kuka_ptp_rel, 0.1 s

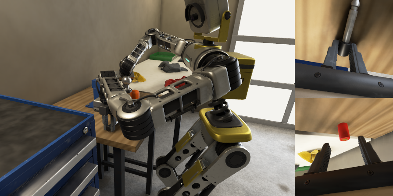R joints 109 50 -129 118 57 -95 138, 434 -352 68, 29 -65 -70, 92 40 0, 55. L joints 68 29 -76 102 72 -96 139, 423 89 15, 0 -1 -100, -94 34 0, 22. Torso joints 338. Base. Camera 282 782 426, -1 -93 -37, -100 0 4

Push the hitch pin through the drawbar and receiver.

L: PTP_REL {A1 0.52, A2 0.00, A3 0.44, A4 0.29, A5 0.58, A6 -0.68, A7 0.21}
L: GRIP(0.0)
